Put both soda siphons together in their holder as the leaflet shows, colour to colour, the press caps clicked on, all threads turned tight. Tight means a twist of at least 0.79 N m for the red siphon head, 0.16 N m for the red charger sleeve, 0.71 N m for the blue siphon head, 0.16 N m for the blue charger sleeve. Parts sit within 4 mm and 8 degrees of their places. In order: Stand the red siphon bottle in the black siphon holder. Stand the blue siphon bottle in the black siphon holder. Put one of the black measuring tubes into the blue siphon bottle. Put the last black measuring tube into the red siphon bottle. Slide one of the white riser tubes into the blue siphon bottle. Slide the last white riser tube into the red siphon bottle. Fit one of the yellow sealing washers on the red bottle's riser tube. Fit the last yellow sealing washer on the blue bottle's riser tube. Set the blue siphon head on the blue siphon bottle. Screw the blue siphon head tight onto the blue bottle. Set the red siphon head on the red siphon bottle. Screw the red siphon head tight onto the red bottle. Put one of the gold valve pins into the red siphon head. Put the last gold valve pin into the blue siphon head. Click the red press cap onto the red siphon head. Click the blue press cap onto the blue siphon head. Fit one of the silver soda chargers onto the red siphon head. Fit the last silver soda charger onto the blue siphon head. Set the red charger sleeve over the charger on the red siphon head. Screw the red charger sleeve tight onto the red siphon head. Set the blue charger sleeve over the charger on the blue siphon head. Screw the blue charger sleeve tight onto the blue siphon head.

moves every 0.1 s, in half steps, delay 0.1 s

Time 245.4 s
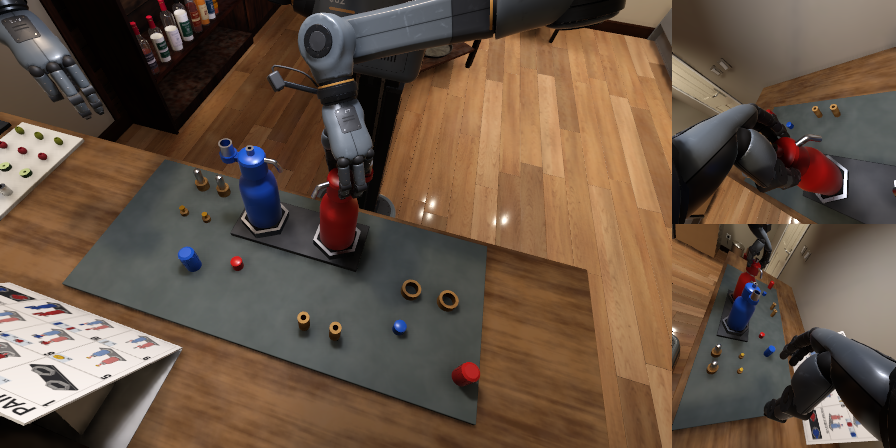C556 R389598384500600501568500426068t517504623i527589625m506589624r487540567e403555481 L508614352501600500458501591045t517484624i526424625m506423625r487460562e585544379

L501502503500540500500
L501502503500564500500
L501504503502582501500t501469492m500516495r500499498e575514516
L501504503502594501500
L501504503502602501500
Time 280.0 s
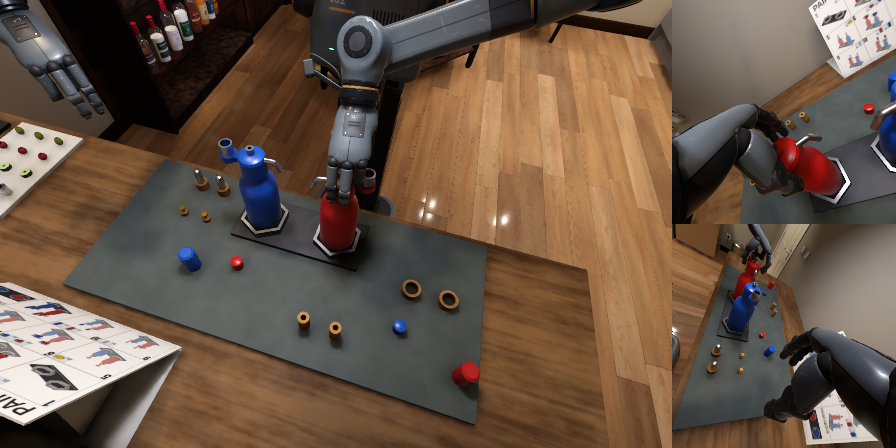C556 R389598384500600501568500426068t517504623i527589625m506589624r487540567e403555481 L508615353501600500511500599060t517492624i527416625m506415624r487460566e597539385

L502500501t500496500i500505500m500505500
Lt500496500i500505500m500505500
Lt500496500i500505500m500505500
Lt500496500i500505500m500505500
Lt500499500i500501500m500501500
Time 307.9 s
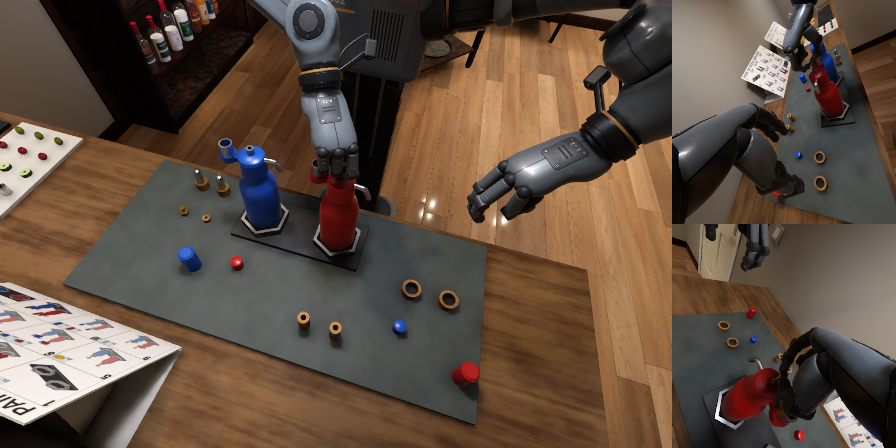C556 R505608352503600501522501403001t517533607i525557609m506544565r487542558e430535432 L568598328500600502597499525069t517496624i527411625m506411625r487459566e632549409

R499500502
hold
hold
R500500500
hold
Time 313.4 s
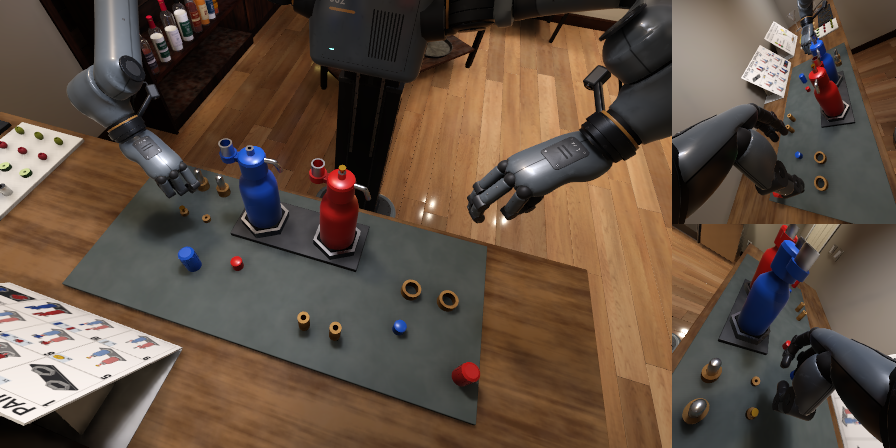C556 R420646370501600501579500439009t517529608i526564609m506544575r487540567e402561462 L568598328500600502597499525069t517496624i527411625m506411625r487459566e632549409

R471560507499484502500
R479552505500490500500
R484544505
R489534503
R495526502499500502500e501506489
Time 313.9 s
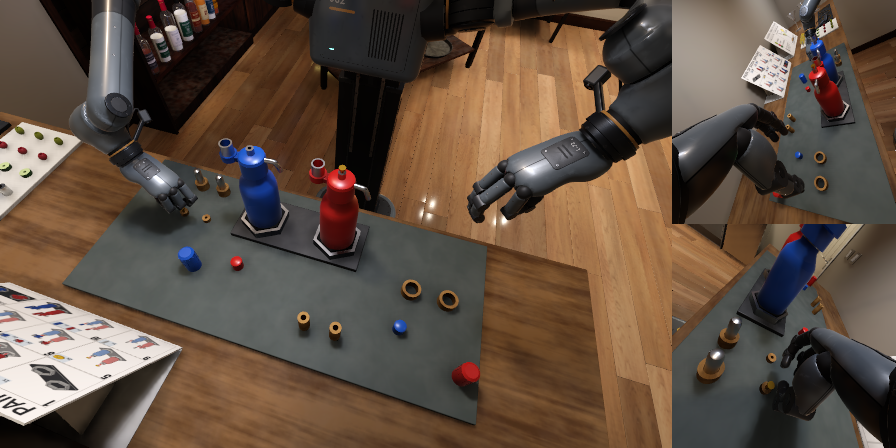C556 R414659372501600501584500446009t517529608i526564609m506544575r487540567e401567457 L568598328500600502597499525069t517496624i527411625m506411625r487459566e632549409

R498514499
hold
hold
hold
hold
R500512500
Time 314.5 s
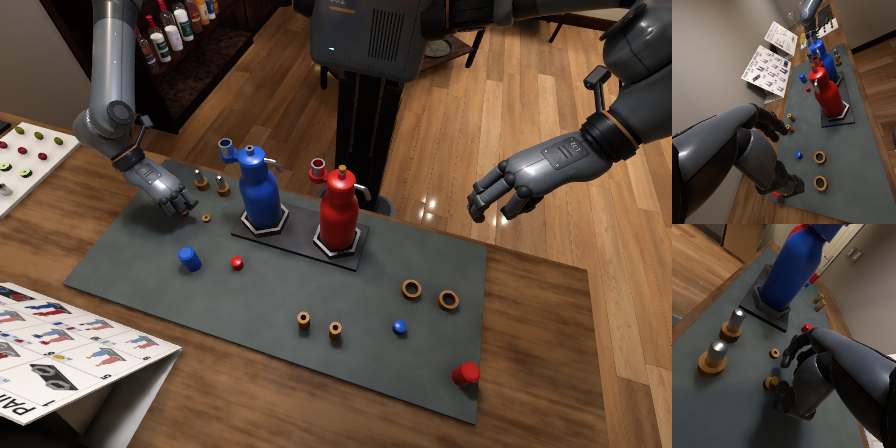C556 R414662372500600501584500446009t517529608i526564609m506544575r487540567e402568456 L568598328500600502597499525069t517496624i527411625m506411625r487459566e632549408

R500524500
R502526501
R502520501
R500514500
R499510502
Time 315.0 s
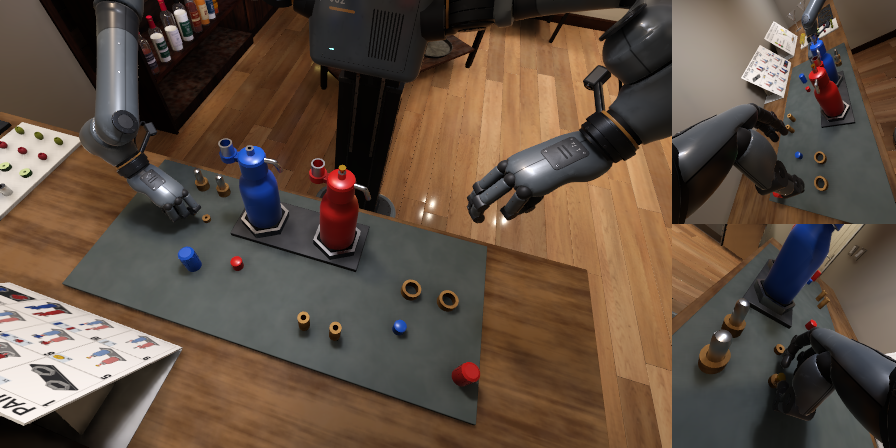C556 R414667371500600501584500446009t517529608i526564609m506544575r487540567e402570454 L568598328500600502597499525069t517496624i527411625m506411625r487459566e632549409

hold
R500502500
Rt500502500i500497500
Rt500504500i499495500
Ri499495500
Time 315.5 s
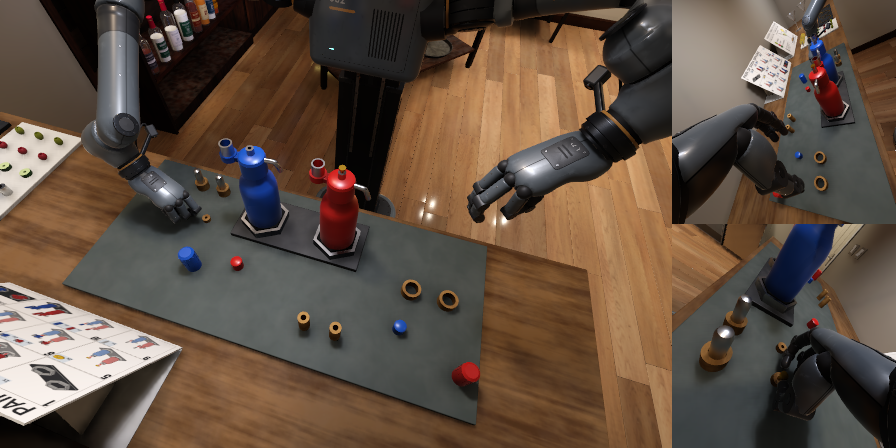C556 R414668372500600501584500446006t517530608i525562609m506544575r487540567e402571454 L568598328500600502597499525069t517496624i527411625m506411625r487459566e632549408

Ri499495500
Rt500502500i499495500
Rt500498499i500499499
Rt501501498i500498498m500500499r500500499
Rt501503498i500498498m500500497r500500497
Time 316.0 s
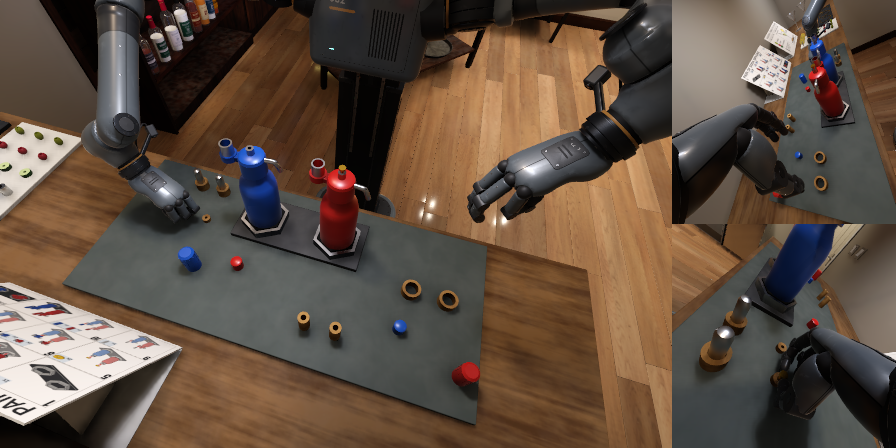C556 R414668372500600501584500446003t517531608i525557609m506544575r487540567e402571454 L568598328500600502597499525069t517496624i527411625m506411625r487459566e632549408

Rt501505499i500497499
Ri500497499m500500497r500500497
Rm500500497r500500497
Ri499496499m500500497r500500497
Rm500500497r500500497
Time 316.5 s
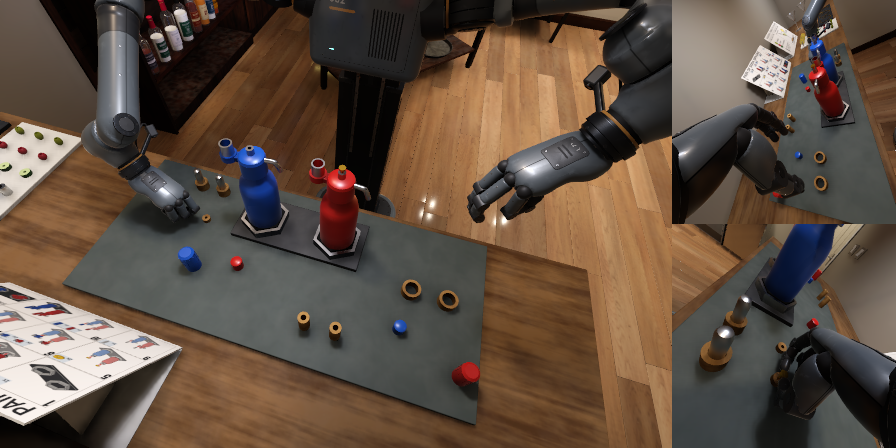C556 R414668372500600501584500446001t517533608i525557609m506544570r487540562e402571454 L568598328500600502597499525069t517496624i527411625m506411625r487459566e632549408

R500498500i500496498m500500497r500500497
R500492500
R500484500m500500497r500501498
R500480500
R502480501
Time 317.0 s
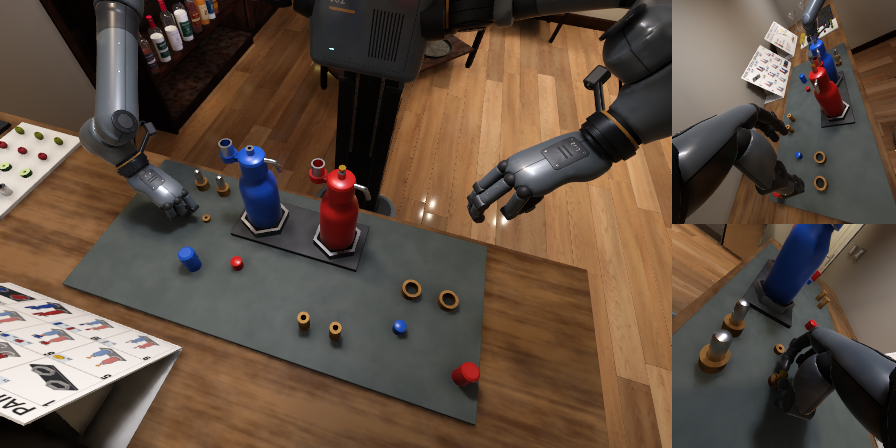C556 R414666371500600501584500446001t517533608i525556609m506544566r487541558e402571454 L568598328500600502597499525069t517496624i527411625m506411625r487459566e632549409

R502482501
R500482500
R498482499
R500482500
hold
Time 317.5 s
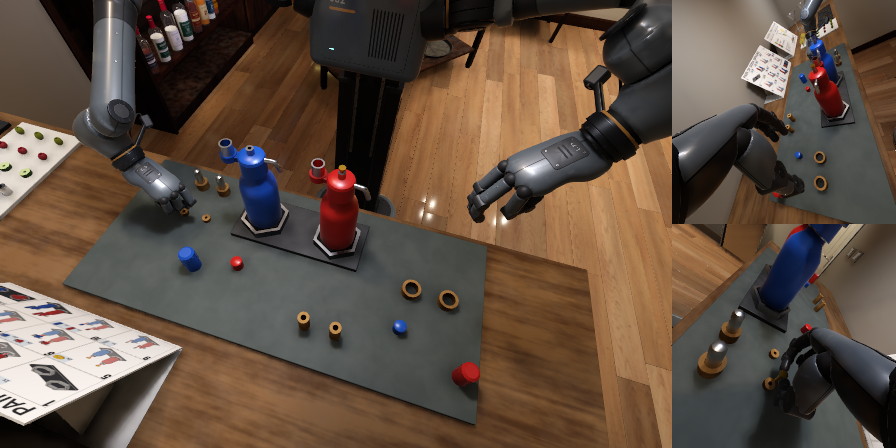C556 R414661371500600501584500446001t517533608i525556609m506544565r487541558e401568456 L568598328500600502597499525069t517496624i527411625m506411625r487459566e632549408

hold
R500500500
hold
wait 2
R504486500500502500500e502488501
R511470501500504500500e501478510
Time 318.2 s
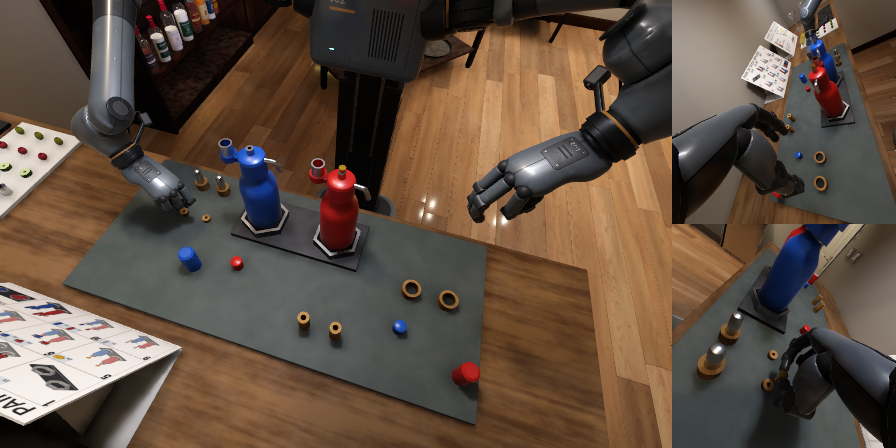C556 R414660371500600501584500446001t517533608i525556609m506544565r487541558e401567457 L568598328500600502597499525069t517496624i527411625m506411625r487459566e632549409

R516452500500508500500e500474521
R522440498500512500500e500474525
R527426497498514499500e502466533
R530416498498516499500
R533406498501518498500
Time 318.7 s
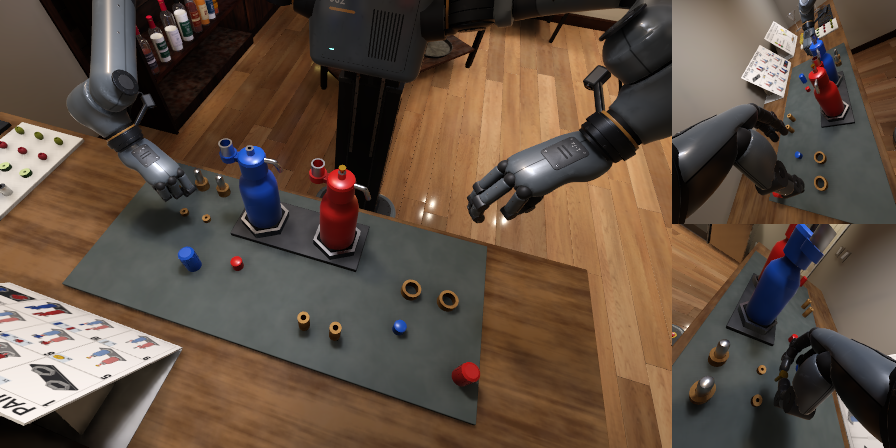C556 R419647371500600500579500439001t517533608i525556609m506544565r487541558e402561463 L568598328500600502597499525069t517496624i527411625m506411625r487459566e632549408

R536400497501520498500
R537398495500520500500
R538400498500518500500
R540400497498518499500
R543402496498520499500
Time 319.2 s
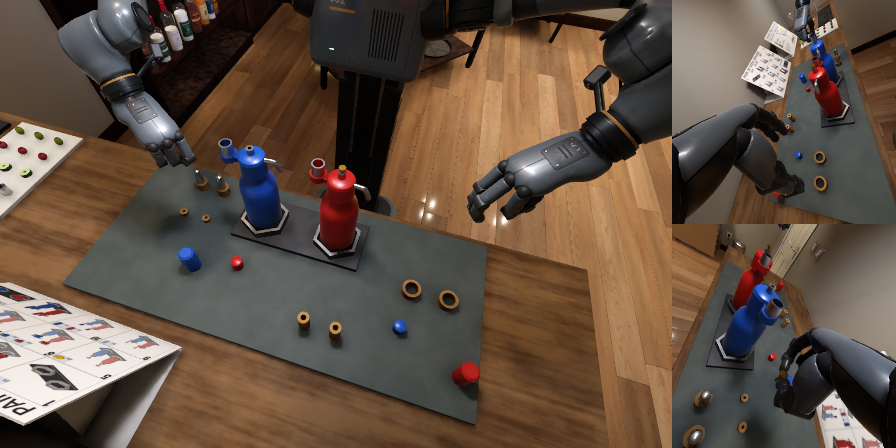C556 R429617370501600500566499425001t517533608i525556609m506544565r487541558e403553474 L568598328500600502597499525069t517496624i527411625m506411625r487459566e632549408

R555414496501520498500e510476508
R567430494501518498500
R576454491500516500500
R577476492500516500500
R573492492498512499500 L500500500
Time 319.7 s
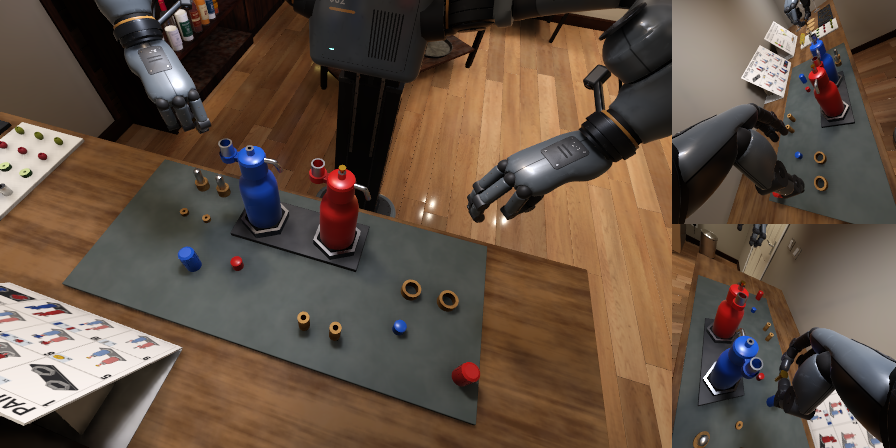C556 R444599368501600499553499415001t517533608i525556609m506544565r487541558e405548474 L568598328500600502597499525069t517496624i527411625m506411625r487459566e632549408

R565502494498508499500t500504498i500497499m500501500r500501500
R553508495501506498500
R543510496
R533514498
R522516498
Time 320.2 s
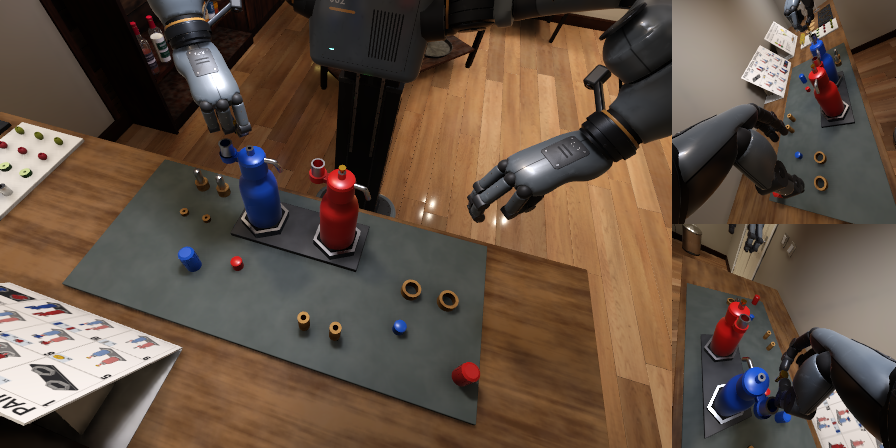C556 R461600366501600500546499411001t516533607i525557609m506545565r487542558e407546467 L568598328500600502597499525069t517496624i527411625m506411625r487459566e632549409

R512510500
R502502501498500499500
hold
hold
R500500500
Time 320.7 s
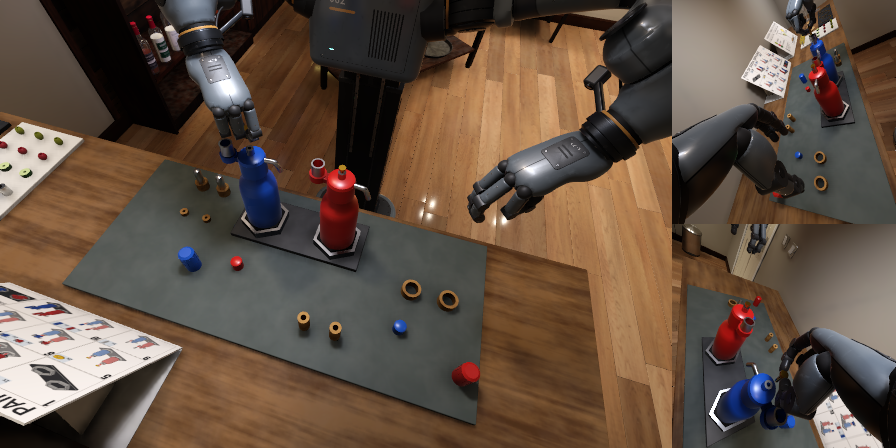C556 R463601366501600499546498411001t516533607i525557609m506545565r487542558e407546466 L568598328500600502597499525069t517496624i527411625m506411625r487459566e632549409

hold
hold
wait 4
R502510501
R503518504
R501520503e500498500
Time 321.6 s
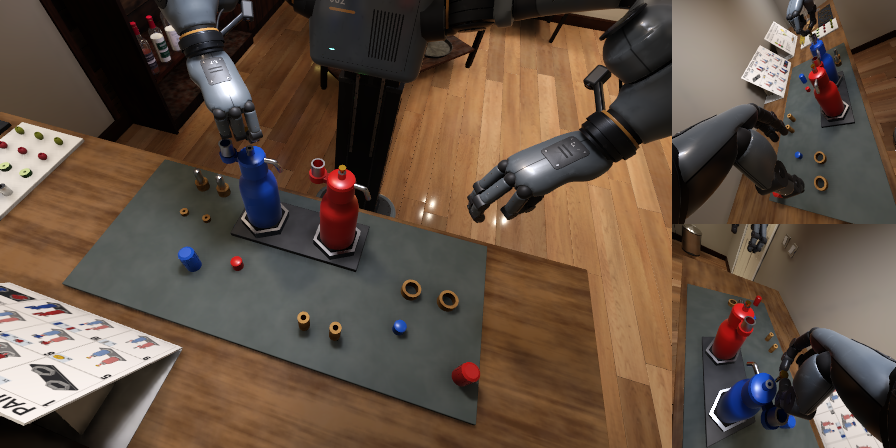C556 R464603366501600499546498411001t516533607i525557609m506545565r487542558e406546466 L568598328500600502597499525069t517496624i527411625m506411625r487459566e632549409

R499516502
R502512501
R500510500
R499506497
R499504497
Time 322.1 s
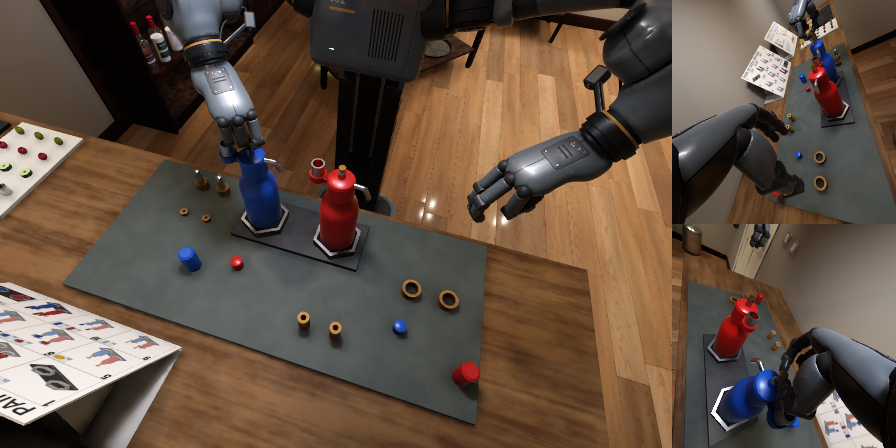C556 R464607366501600499546498411001t516533607i525557609m506545565r487542558e406546465 L568598328500600502597499525069t517496624i527411625m506411625r487459566e632549409

R499504497
R499504497
R500504500
R499504502
R499504502
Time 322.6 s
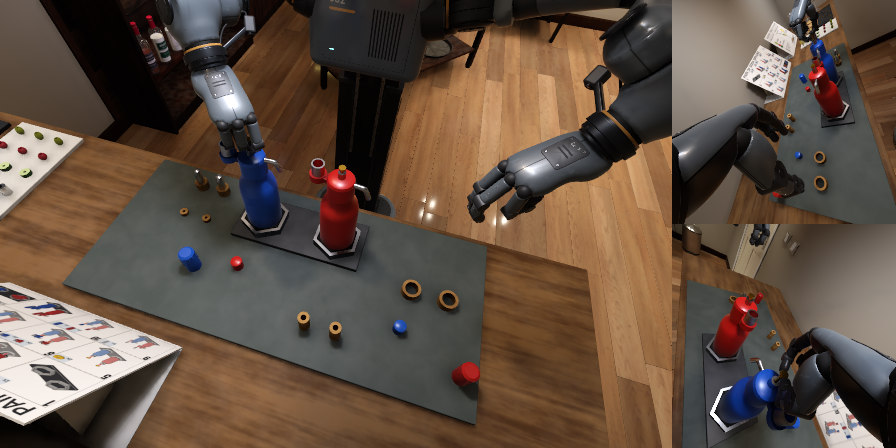C556 R464608366501600499546498411001t516533607i525557609m506545565r487542558e406547465 L568598328500600502597499525069t517496624i527411625m506411625r487459566e632549409

hold
hold
hold
R502506501
R502510501t502503499i500496498
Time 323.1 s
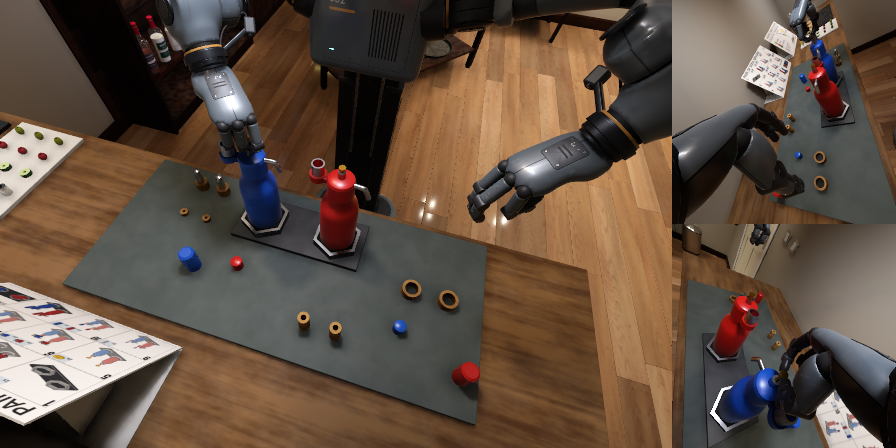C556 R463608366501600499546498411001t516533607i525557609m506545565r487542558e406547465 L568598328500600502597499525069t517496624i527411625m506411625r487459566e632549409

R500510500
R500508500
hold
hold
R500500500
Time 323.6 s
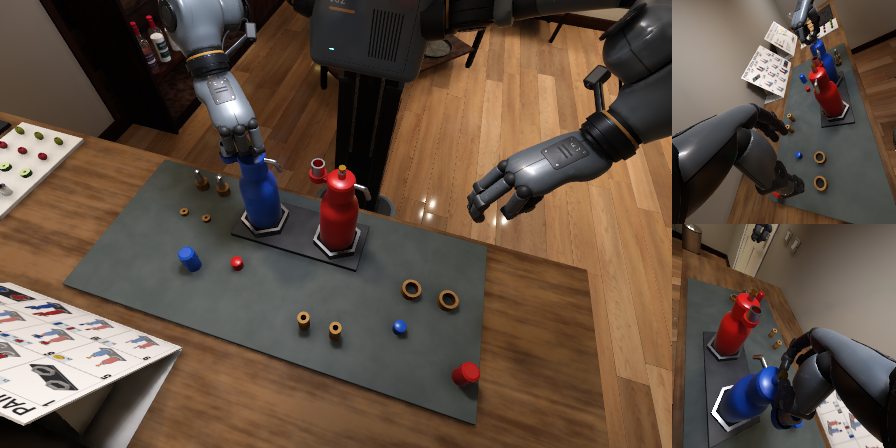C556 R464610366501600499546498411001t517533607i525556609m506545565r487542558e406547464 L568598328500600502597499525069t517496624i527411625m506411625r487459566e632549409

hold
Rt501503499i500497498
Rt500501500i500499500
Rt500499500i500501500
Rt500499500i500502500
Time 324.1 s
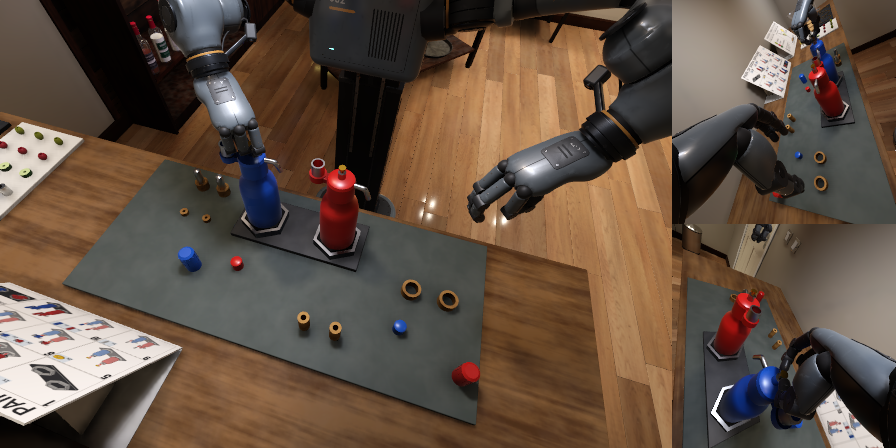C556 R464610366501600499546498411002t517532608i525557609m506545565r487542558e406547464 L568598328500600502597499525069t517496624i527411625m506411625r487459566e632549409

Rt500498500i500502500
Rt500497500i500502500
Rt500494501i500506500m500500502r500499501
Rt500497500m500499505r500499505
Rt501500500m500499507r500499505
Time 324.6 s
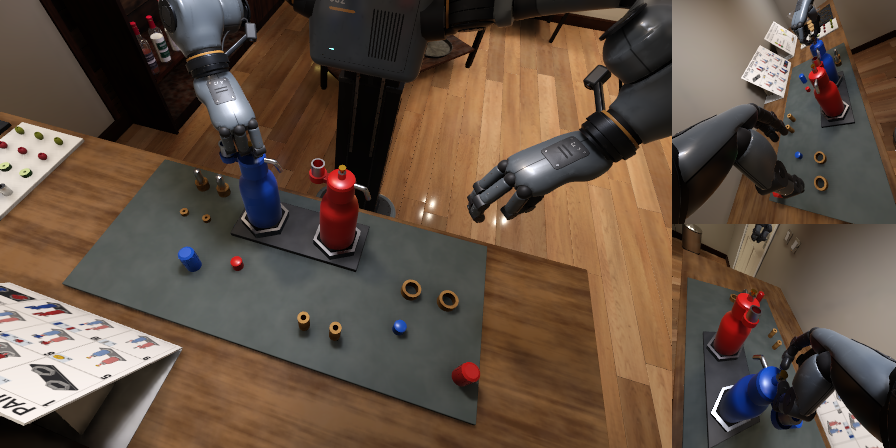C556 R464610366501600499546498411009t517528608i525562609m506545566r487542559e406547464 L568598328500600502597499525069t517496624i527411625m506411625r487459566e632549409

Rm500500506r500499506
R500498500m500500505r500499504
R500490500r500499503
R500482500
R500474500r500500501
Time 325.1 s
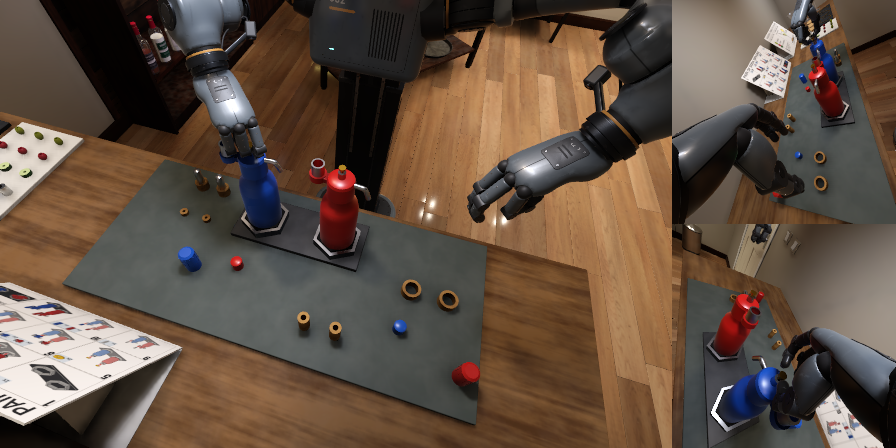C556 R464609366501600499546498411009t518529608i526564609m506544574r487540566e406547465 L568598328500600502597499525069t517496624i527411625m506411625r487459566e632549409

R499468502
R499470502
R502476501
R502486501
hold
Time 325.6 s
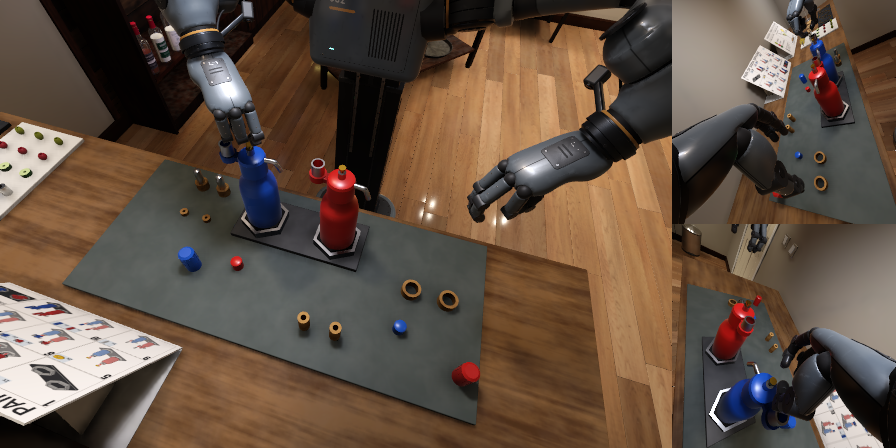C556 R464602366501600499546498411009t518529608i526564609m506544575r487540567e406546466 L568598328500600502597499525069t517496624i527411625m506411625r487459566e632549409

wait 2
Rt499497504i500504506m500500505
Rt499486512i501517514m500502520
Rt499472515i503532515m500523541
Rt500467510i503532508m500555543
Rt501473503i502524500m500554529
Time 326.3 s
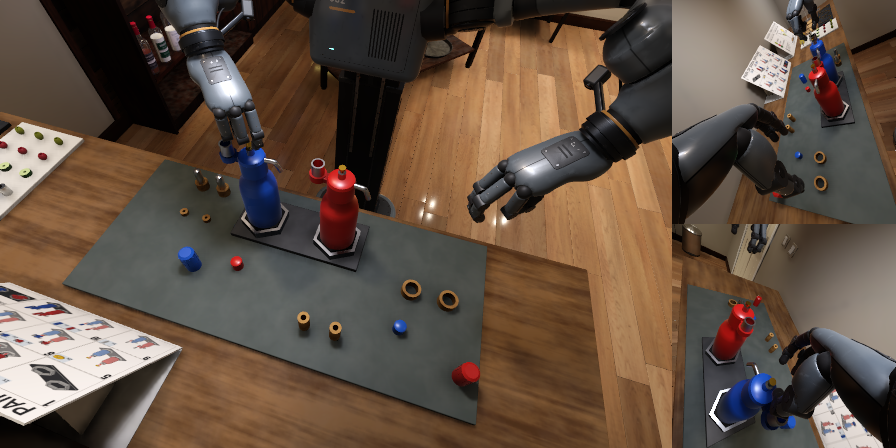C556 R464602366501600499546498411033t516515619i527582624m506546597r487540567e407546466 L568598328500600502597499525069t517496624i527411625m506411625r487459566e632549409

Rt501484499m500541509
Rm500519500
hold
Rm500503499
hold
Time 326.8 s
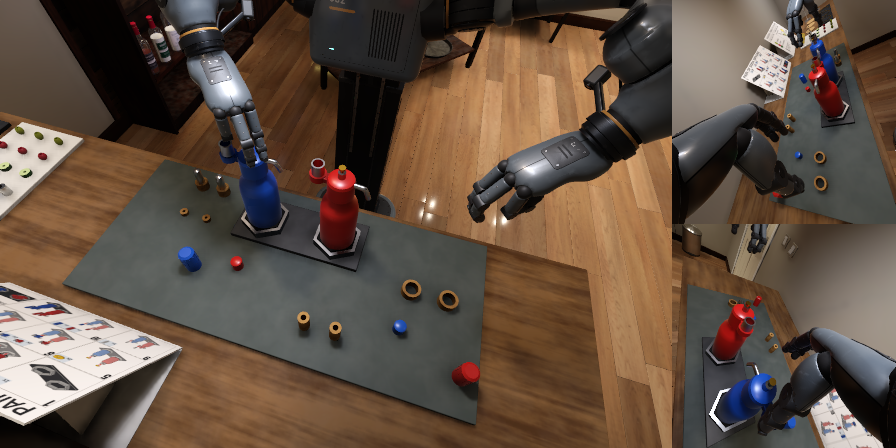C556 R464602366501600499546498411096t517487622i529605624m506607625r487540567e407546466 L568598328500600502597499525069t517496624i527411625m506411625r487459566e632549409

R491494484500494500500t500511502i500495501m500495500
R478480449502480501500t500516502i499490501m500489500
R470488426502470501500t500516501i499490500m500488500e517494436
R470524422500468500500t500511500i499492499m500488500e516508429
R474560435500468500500t500510500i499493499m500488500e511526431
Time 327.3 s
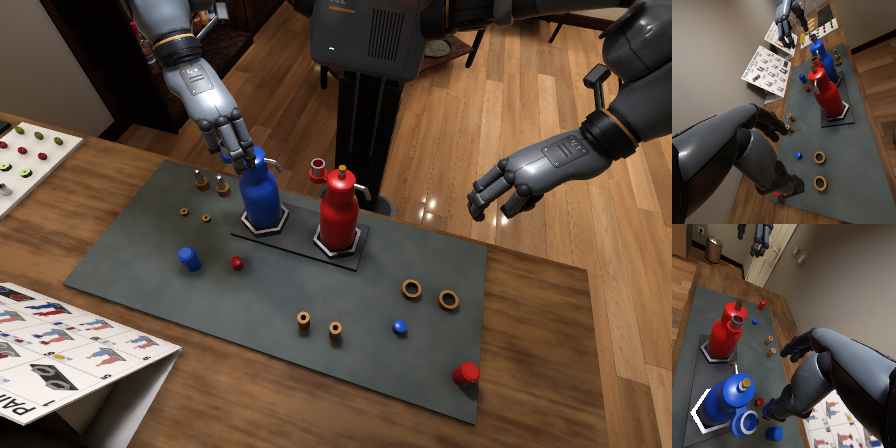C556 R459600355501600500560499420074t517504624i528593625m506596625r487540567e408545458 L568598329500600501597499525069t517496624i527411625m506411625r487459566e632549409

R479584454499466502500t499512500i499489500m500488500e505542437
R483596468499466502500t499508500i499489500m500488500e505548446
R488600475499468502500t500509500i499489500m500488500e506552447
R490596476499470502500t500502500i499494500m500495500e509552450
R492594477500470500500t500502500i500495500m500495500e513556452
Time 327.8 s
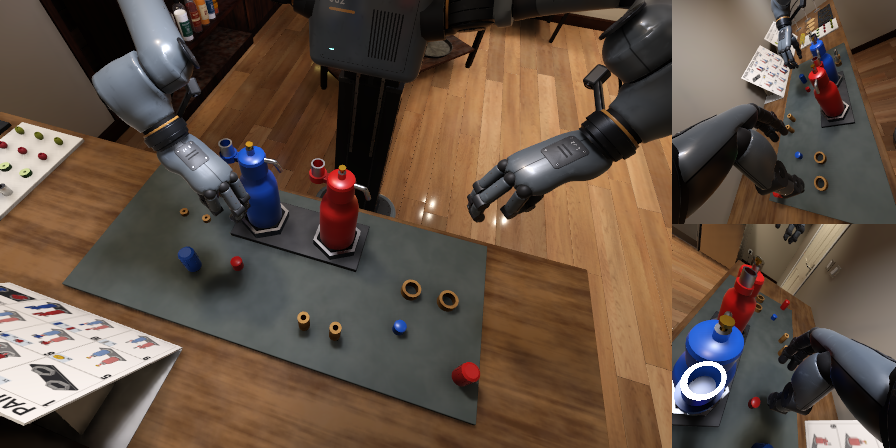C556 R454624344501600501582500442044t517517624i526578625m506577625r487540567e411556441 L568597328500600501597499525069t517496624i527411625m506411625r487459566e632549409

R491590479500470500500t500499500i500499500m500499500e516558454
R492582482499474502500t500503499i500497499m500497499r500500499
R494570485499476502500t500501500i500498500m500498500r500500501
R494562490499480502500t500502500r500500501
R496554491500484500500t500505500i500497500m500497500r500500498
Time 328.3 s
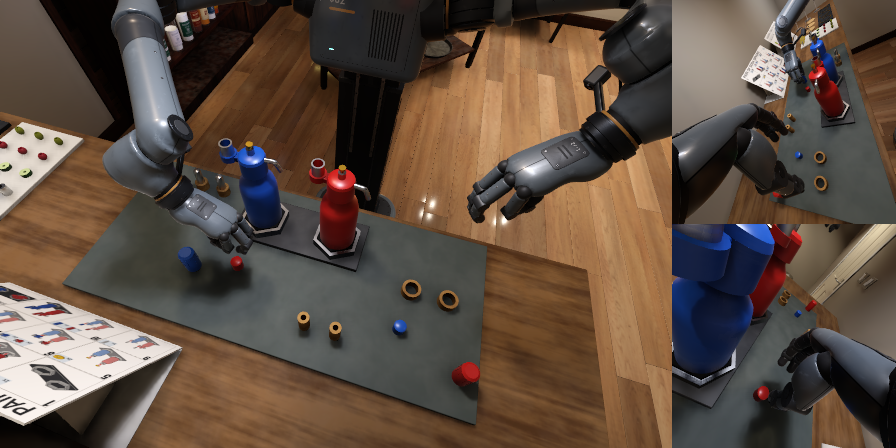C556 R452646339500600501594500465039t517519624i526574625m506574624r487540567e415571428 L568598328500600501597499525069t517496624i527411625m506411625r487459566e632549409

R497548494500490500500t500501500i500499500m500499500r500500499
R497538494m500501500r500501500
R497530496i500501500r500500501e505512491
R500520500m500501500r500500501e506502494
Re498500499
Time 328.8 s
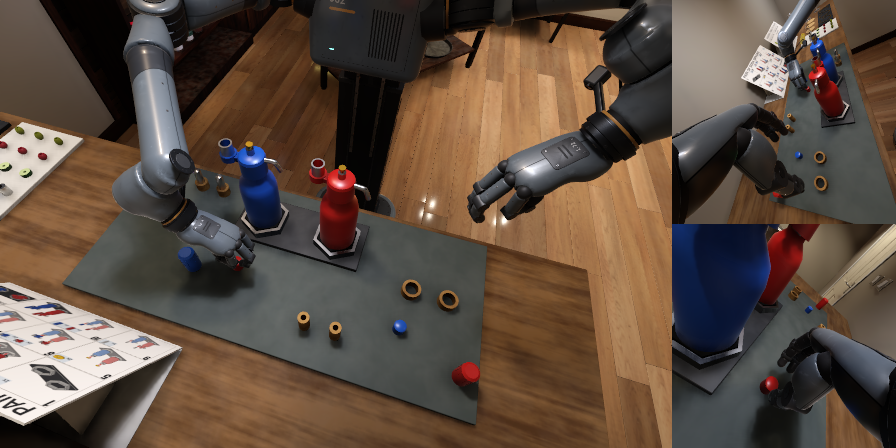C556 R451658338500600501596500470037t517520624i526573625m506574625r487541566e419580423 L568598328500600502597499525069t517496624i527411625m506411625r487459566e632549409

hold
hold
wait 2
R500518500
R500534500499500502500
R500536500
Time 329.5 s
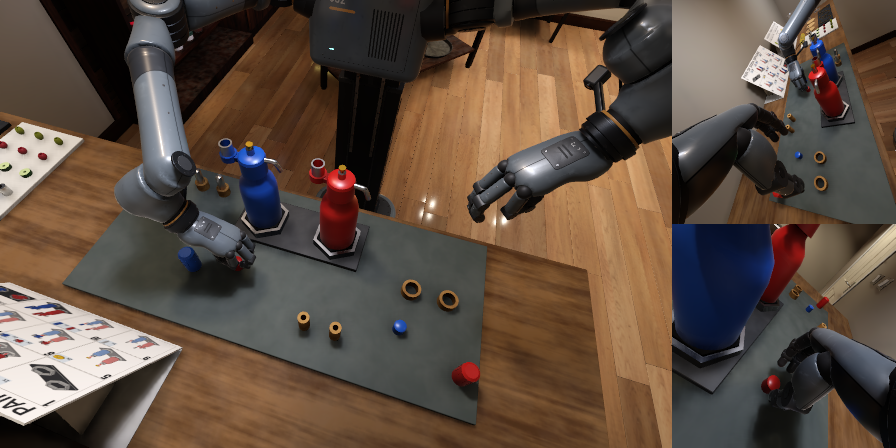C556 R451659338500600501595500470037t517520624i526573625m506574625r487540567e419581423 L568598328500600502597499525069t517496624i527411625m506411625r487459566e632549409

R498524499
R499512502498500499500
R502504501
hold
Rt500503500i500497500m500497500
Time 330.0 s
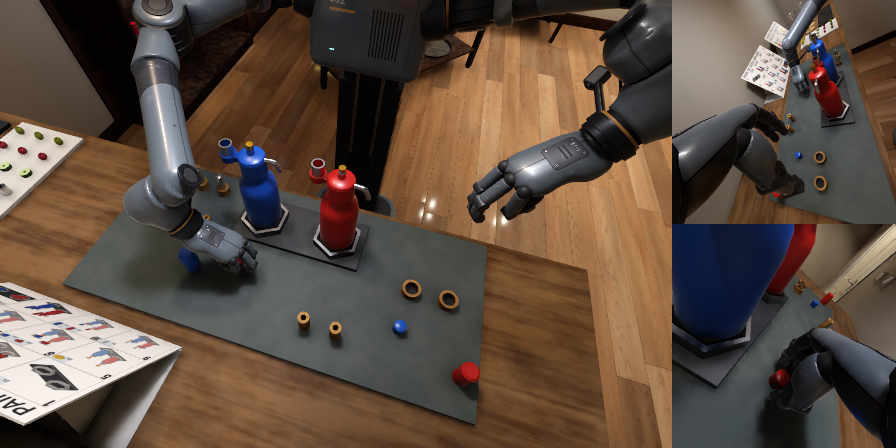C556 R451665338500600500596500470037t517520624i526573625m506574625r487540567e420584423 L568598328500600502597499525069t517496624i527411625m506411625r487459566e632549409

Rt500505500i500495500m500495500
Rt500505500m500495500
Rt500505500i500495500m500495500
Rt500504500i500495500m500495500
Rt500504500i500495500m500495500
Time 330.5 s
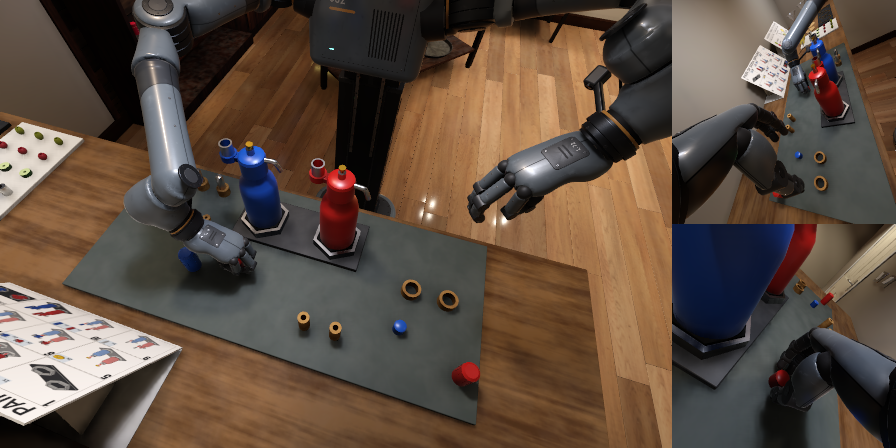C556 R451665338500600500596500470027t517525624i525568625m506568625r487540567e420584423 L568598328500600502597499525069t517496624i527411625m506411625r487459566e632549409

Rt500504500i500495500m500495500
Rt500505500i500495500m500495500
Rt500500499i500500499m500495500
Rt500505499i500498499m500499499
R499500502t501510497i500496498m500497498r500500498
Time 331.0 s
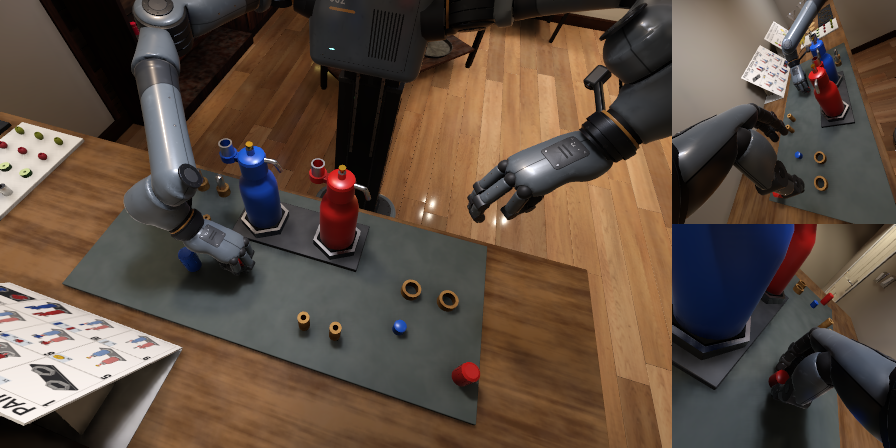C556 R452665338500600500596500470019t517528624i525563625m506562625r487540567e420584423 L568598328500600502597499525069t517496624i527411625m506411625r487459566e632549409

Rt501512497i500495499r500500497
hold
Rt501509498r500500497
Rm500496498r500500497
Ri500494498
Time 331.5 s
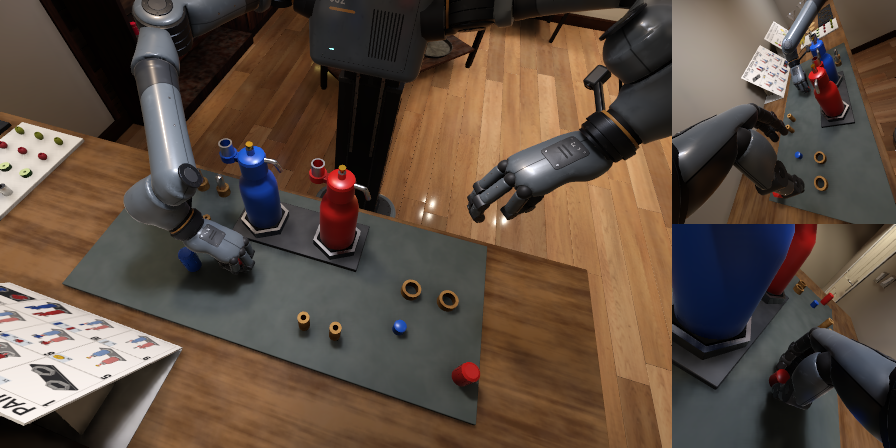C556 R451665338500600500596500470017t517530623i525564625m506562625r487540564e420584423 L568598328500600502597499525069t517496624i527411625m506411625r487459566e632549409

Rr500500497
R500498500
R500486500
R500474500i500495499m500497499r500501497
R500470500
